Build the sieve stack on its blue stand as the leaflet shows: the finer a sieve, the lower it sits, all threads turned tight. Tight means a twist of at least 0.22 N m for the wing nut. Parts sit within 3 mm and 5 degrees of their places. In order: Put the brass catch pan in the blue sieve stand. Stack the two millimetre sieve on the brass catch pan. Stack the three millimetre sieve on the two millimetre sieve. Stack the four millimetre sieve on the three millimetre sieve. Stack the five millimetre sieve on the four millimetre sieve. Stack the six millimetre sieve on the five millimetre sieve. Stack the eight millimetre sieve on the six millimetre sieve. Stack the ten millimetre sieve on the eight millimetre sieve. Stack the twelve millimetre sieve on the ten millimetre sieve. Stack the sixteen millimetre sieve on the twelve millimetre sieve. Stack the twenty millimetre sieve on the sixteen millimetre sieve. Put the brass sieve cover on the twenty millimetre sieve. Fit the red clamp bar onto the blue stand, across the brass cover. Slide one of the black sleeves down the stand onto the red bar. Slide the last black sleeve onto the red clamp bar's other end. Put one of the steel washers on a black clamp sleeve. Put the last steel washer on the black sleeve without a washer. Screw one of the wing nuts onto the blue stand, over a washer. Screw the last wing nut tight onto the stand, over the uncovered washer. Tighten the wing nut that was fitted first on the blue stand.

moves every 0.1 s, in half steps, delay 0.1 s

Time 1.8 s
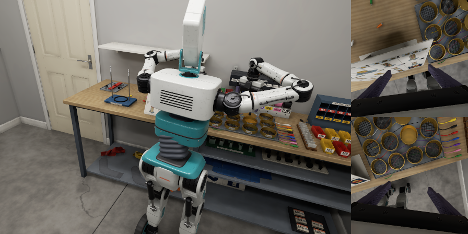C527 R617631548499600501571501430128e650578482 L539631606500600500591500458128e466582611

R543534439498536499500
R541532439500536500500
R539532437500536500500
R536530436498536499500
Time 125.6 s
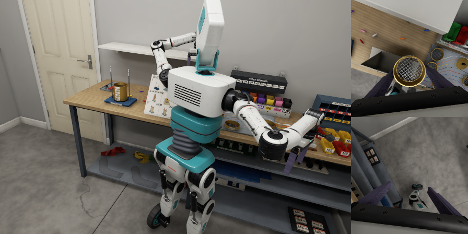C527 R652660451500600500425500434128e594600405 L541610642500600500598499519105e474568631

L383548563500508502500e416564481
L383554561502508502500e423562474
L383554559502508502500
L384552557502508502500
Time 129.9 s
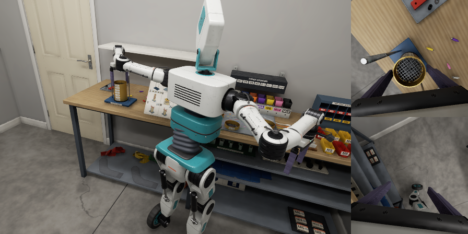C527 R652660451500600500425500434128e594600405 L400647658500600500570500572117e423588587

L499462494
L489466462
L479478429e483494431
L478488404e480500407
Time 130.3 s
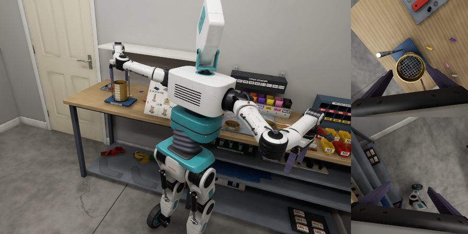C527 R652660452500600500425500434128e594600405 L399641655499600500570500571117e423586585

L491494396e483504401
L532494411500502498500
L575492435
L607494472498504500500
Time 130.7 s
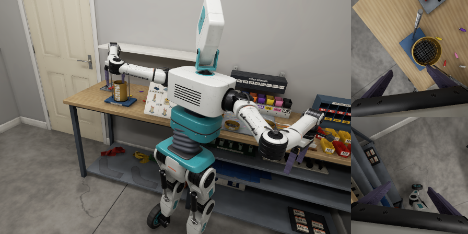C527 R652660451500600500425500434128e594600405 L398639635500600501570500571117e419586563

L617498503498506500500
L613506531498510498500e498506530
L602516552498516498500
L594522569498526498500
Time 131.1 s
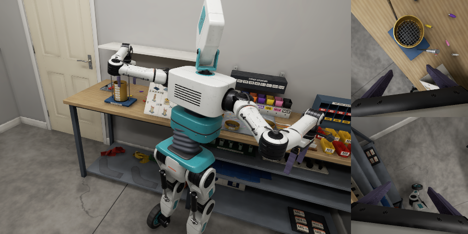C527 R652660451500600500425500434128e594600405 L422639633499600501574500568117e419586559

L589528578498532498500
L584530586500534498500
L579530587502534498500e520518597
L588522580502534498500e526524596
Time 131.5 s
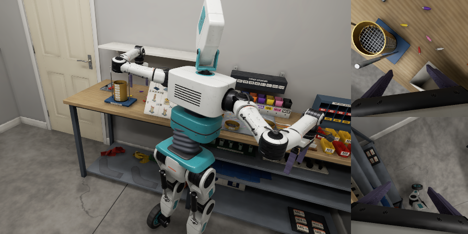C527 R652660451500600500425500434128e594600405 L441645650500600499587501550117e421587578

L600510568500534500500
L609492546502530500500
L614478525502524500500
L614466505502514500500
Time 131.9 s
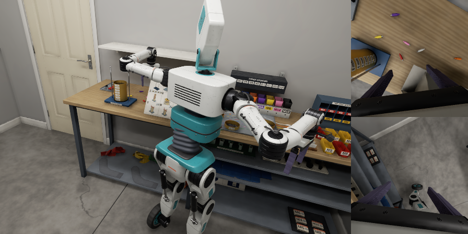C527 R652660452500600500425500434128e594600405 L462647664500600500596500527117e428591599

L614458493
L609452482500502498500
L602452475
L576462478
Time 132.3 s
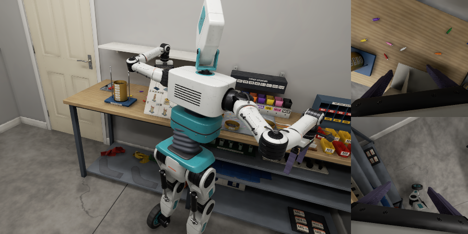C527 R652660451500600500425500434128e594600405 L487638663500600500598500521117e437594612

L546474484
L534480486
L534482486
L534482488
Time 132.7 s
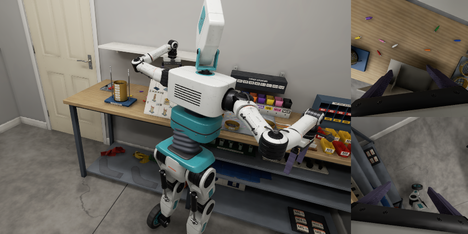C527 R652660451500600500425500434128e594600405 L500631659500600501598500521117e444596620

L538482487
Re500500498 L567474479e537466525
L597470468e560458538
L617476467e575464544
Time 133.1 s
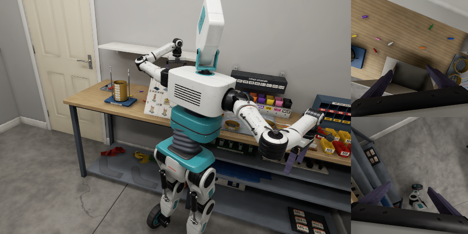C527 R652660451500600500425500434128e594600405 L510627656500600500598500520117e450593625

L621494471e585474543
L618512477
L615526483
L615540487500492498500
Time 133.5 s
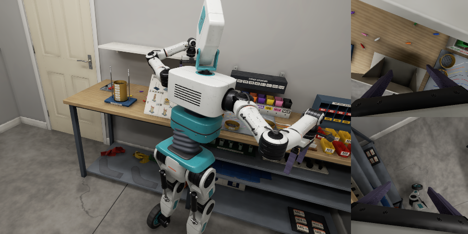C527 R652660451500600500425500434128e594600405 L535625649499600500598500521117e468587634

L612550490500482498500
L607560496500474498500
L603568499500470498500
L598574503500470498500e582516505
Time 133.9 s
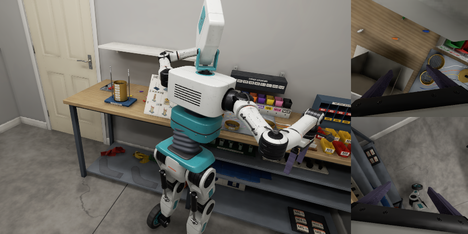C527 R652660451500600500425500434128e594600405 L562637647499600500594501535117e493589639

L594578506500472498500
L592582508500474498500
L588584509502476498500
L584586509502476498500
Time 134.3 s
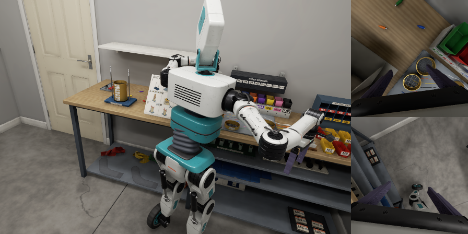C527 R652660451500600500425500434128e594601405 L581652648499600499586501551117e507592639

L579584510502478498500
L565574513502482498500
L547556510501488496500
L523530507501494496500
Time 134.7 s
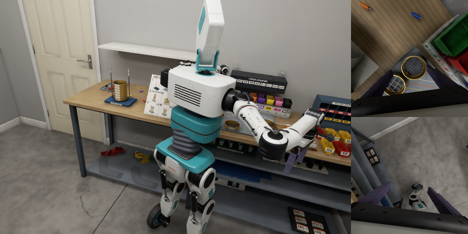C527 R652660451500600500425500434128e594601405 L599671649499600500576501565117e527601633

L505510505502498498500
hold
hold
hold
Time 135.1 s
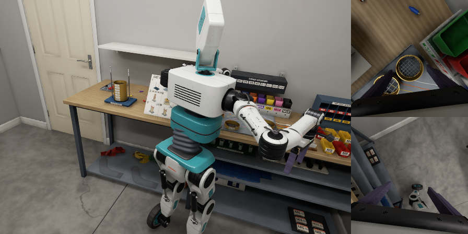C527 R652660451500600500425500434128e594601405 L600673650500600500575500566117e527602633

hold
L500516500
L502532500500502500500
L502538500
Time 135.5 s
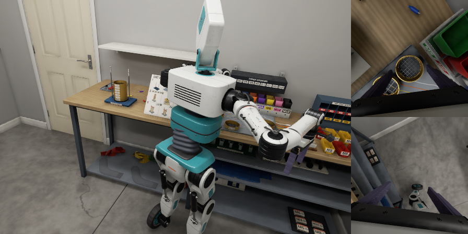C527 R652660451500600500425500434128e594601405 L600676650500600500575500566117e527602633

L500534500
L500522500
hold
hold
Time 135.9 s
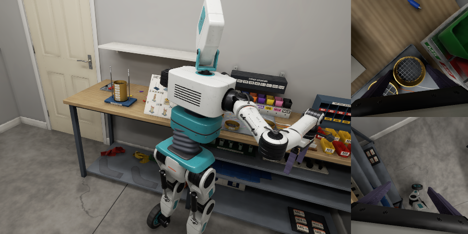C527 R652660451500600500425500434128e594601405 L601682650500600500575500566117e528606633

L500500498500500500476
hold
hold
hold
hold
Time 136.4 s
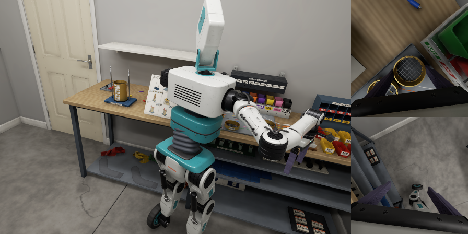C527 R652660451500600500425500434128e594601405 L601682650500600500575500566104e528606632

hold
L500496500
L500482500
L498464498
L494456481
L491456464
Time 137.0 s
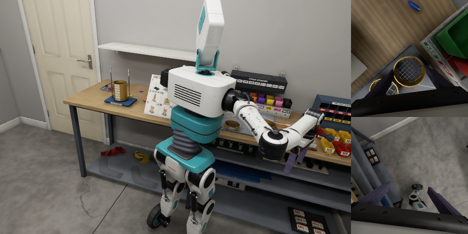C527 R652660451500600500425500434128e594601405 L600677649500600501575500566104e526603633

L487468458
L489480464
L493494477
hold
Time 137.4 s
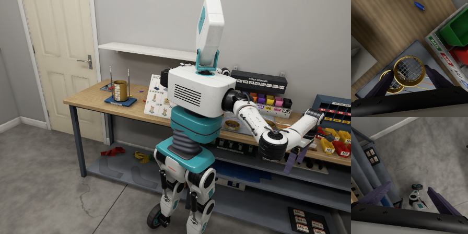C527 R652660451500600500425500434128e594601405 L598671642500600501575499566104e523601635

hold
hold
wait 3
L500498498
hold
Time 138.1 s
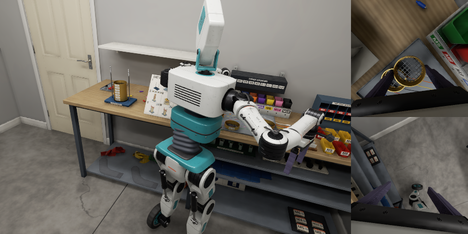C527 R652660451500600500425500434128e594601405 L598671641500600500575500566104e523601635

hold
hold
L482480502500508500500
L461458503500516500500
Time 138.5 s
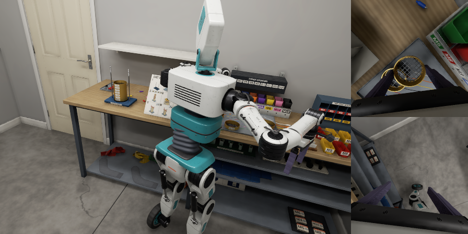C527 R652660451500600500425500434128e594601405 L598671641500600500576500565104e523601635

L439436504498522500500
L423424504498530500500
L412420509500534500500
L406422510500536502500
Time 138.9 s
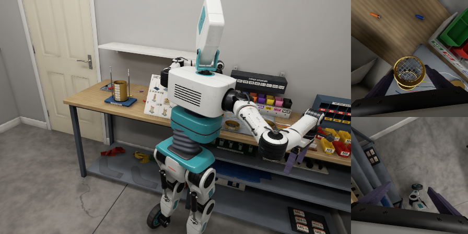C527 R652660451500600500425500434128e594601405 L583656642501600501587499549104e510595639

L402426511498538502500
L401434515498538502500
L399444519500538502500
L396450521500536502500e415486487
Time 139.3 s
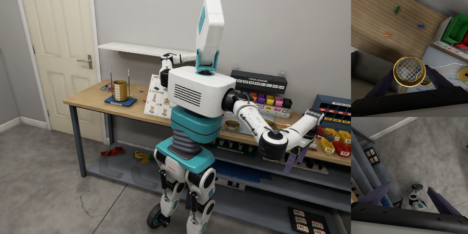C527 R652660451500600500425500434128e594601405 L562641645501600500597499523104e491590639

L392458524500522502500e412488480
L387466528500508502500
L385476531
L382484535
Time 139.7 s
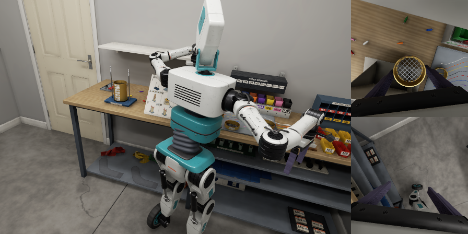C527 R652660451500600500425500434128e594601405 L538633650501600501600499510104e471589635

L382496537
L384506539500498502500
L386514542
L389522544
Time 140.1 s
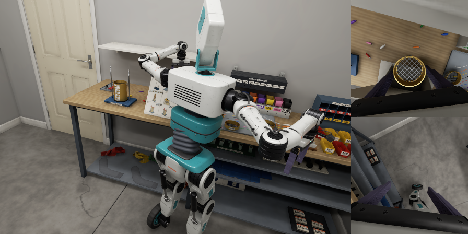C527 R652660451500600500425500434128e594601405 L513633659500600500599500510104e453592627

L390528542500498500500
L390532540
L388532538
L387528534502498502500
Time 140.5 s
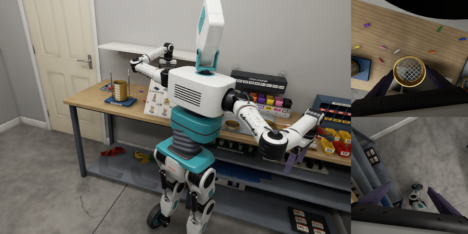C527 R652660451500600500425500434128e594601405 L489639668501600499599499511104e441596617

L384524525
Re500500502 L383520515502496502500e469512460
L381512499500490500500e467512455
L384504479500480500500e467514447
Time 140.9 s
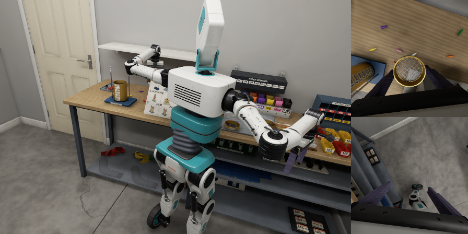C527 R652660451500600500425500434128e594601405 L460645672501600500599499515104e431598606

L398490450500472502500e458500432
Re502500500 L417474427500468502500e457476414
L437460407500466502500e460454402
L455454397500468500500e468440391
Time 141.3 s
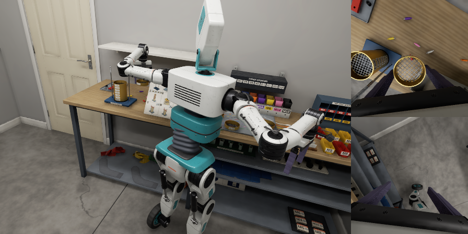C527 R652660451500600500425500434128e594600405 L442641660500600500594500534104e425597593

L457456396498466500500e481424385
L450460401498466500500e493430386
L436466415498474498500e499462403
L418478431498484498500
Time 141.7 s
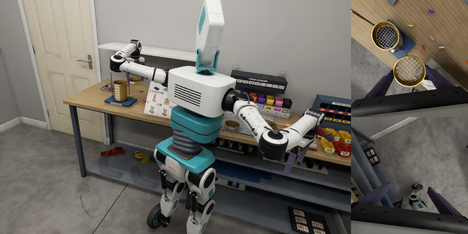C527 R652660451500600500425500434128e594600405 L431632638499600501583500556104e420582568

L399496455498492500500
L388510479
L384520505
L391524528
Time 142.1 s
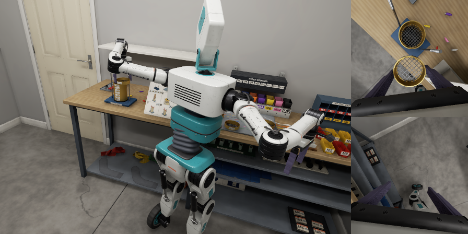C527 R652660451500600500425500434128e594600405 L406632631501600500579499561104e420582559

L424522561
L462516588
L498510595
L517506587e515510583
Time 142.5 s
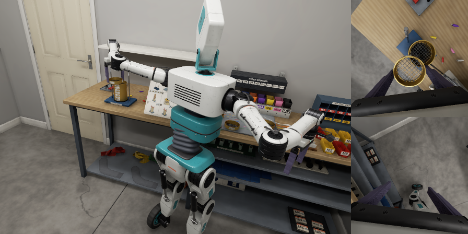C527 R652660451500600500425500434128e594600405 L395636644501600499579499561104e420582572

L521504569
L517506553
L510516532
L506524517
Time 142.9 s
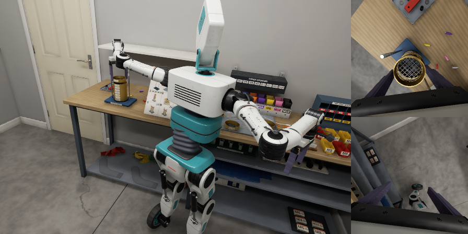C527 R652660451500600500425500434128e594601405 L399638658500600499580500561104e424584588

L503524506
L502520502
L500512500
hold
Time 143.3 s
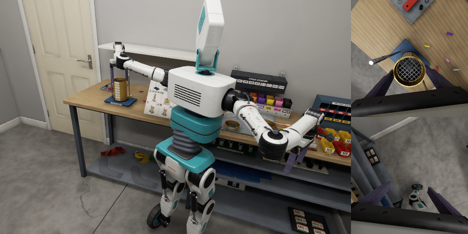C527 R652660451500600500425500434128e594601405 L399642658500600500580500561104e424585588

hold
L500504500500500500513
hold
hold
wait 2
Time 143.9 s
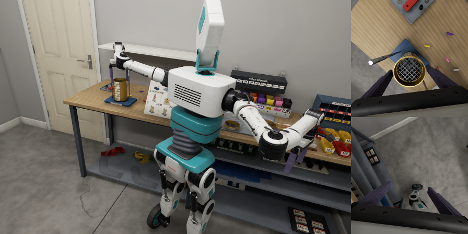C527 R652660451500600500425500434128e594601405 L399642658500600500580500561117e424585588

hold
L500494500
L500478500
L499462494
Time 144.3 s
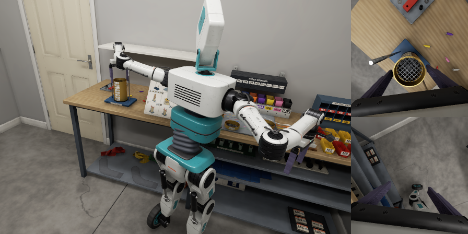C527 R652660451500600500425500434128e594601405 L399640658500600500580500561117e424584588

L489466464
L479478431
L478490408e479498411
L488496404e482506405
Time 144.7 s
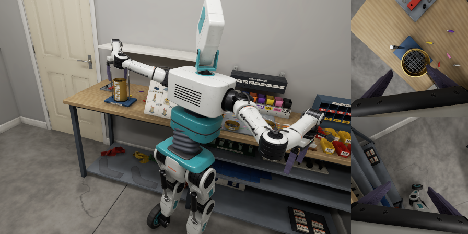C527 R652660451500600500425500434128e594601405 L396635648499600500580500561117e422582581

L526498421
L568498444498502498500
L596498476
L608500504498502500500
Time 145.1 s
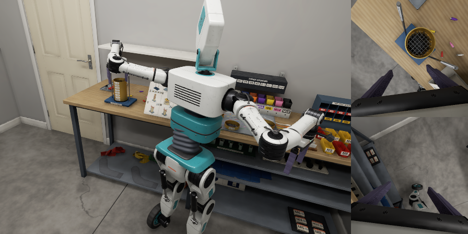C527 R652660451500600500425500434128e594600405 L405635633500600500580500560117e420583562

L609504528e499502522
L605508544500504498500e500502546
L600512555500510498500e502504563
L595514563500516498500e506506575
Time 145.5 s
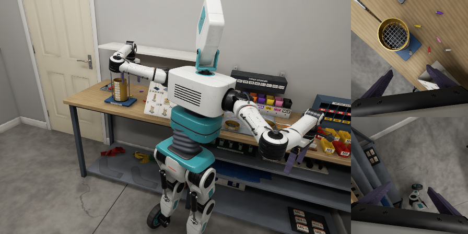C527 R652660451500600500425500434128e594600405 L430636641499600500582501557117e420583568

L590516570500518498500e511508584
L585518572500518498500e517510589
L583518571500518498500e523514590
L586516570500518500500e529518588
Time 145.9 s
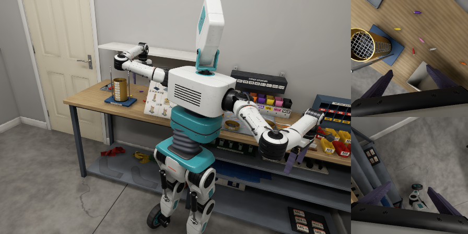C527 R652660451500600500425500434128e594600405 L449640657500600500589500545117e423585587

L593512559502518500500e533522585
L601508543502516500500
L606502526502514498500
L610498510500510498500
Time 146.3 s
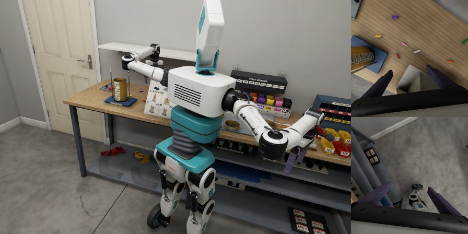C527 R652660451500600500425500434128e594600405 L471642666500600500594500534117e431590605

L611494498
L611490486500500500500
L608488476500498500500
L605486467
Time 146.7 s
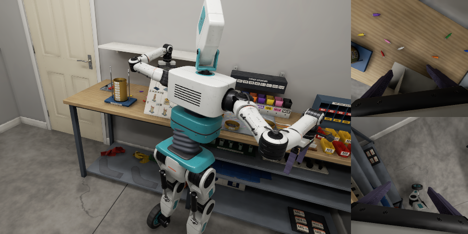C527 R652660451500600500425500434128e594600405 L492640665500600500595500533117e439594614

L604484463500498500500
L602484461
L602484461500498498500e568512547
L604484461e571498544
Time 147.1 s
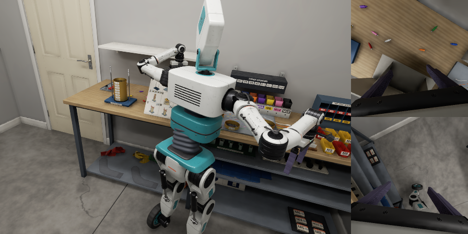C527 R652660451500600500425500434128e594600405 L515637656499600500594501534117e452600626

L604484463e581490543
L605486467498498500500e586484539
Re500502500 L608486474498490500500e587474531
L610488480500482498500e586460523
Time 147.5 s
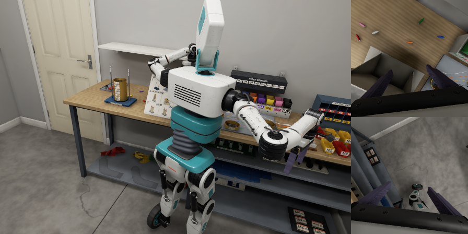C527 R652660451500600500425500434128e594601405 L541633648499600500593501537117e474597637

L606492488500472498500e581450515
Re500496500 L601492497500466498500e578450508
L582494505500468498500e564456502
L559498508500476498500e546470500
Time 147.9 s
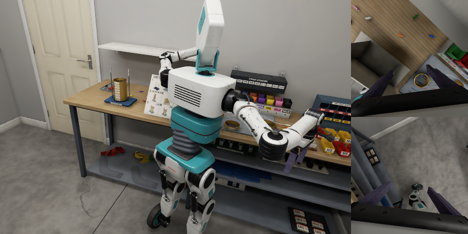C527 R652660451500600500425500434128e594601405 L561631647499600500584501555117e488588639

L531502508500486498500e522488499
Le504494499
hold
hold
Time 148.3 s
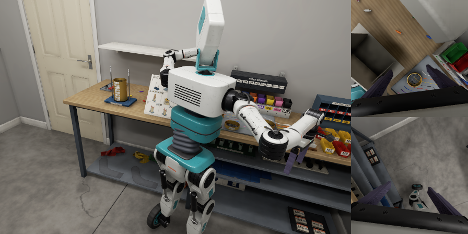C527 R652660451500600500425500434128e594600405 L566631648499600500578501562117e495584639

B500500499
B500500494
B500500483
B500500471
